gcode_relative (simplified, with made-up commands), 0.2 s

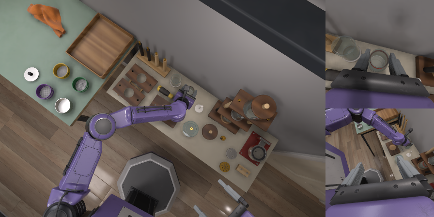R 328 -123 1214, 23 70 -67, 94 -33 -2, 94. L 702 64 840, 75 -5 -66, -7 -100 0, 53. Base. Camera 428 89 1794, 13 6 -99, 45 -89 0

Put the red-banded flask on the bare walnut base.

T2 G91 G1 X0.1 Y-0.3 Z-0.2 A0.0 B0.0 C0.0 S40.4
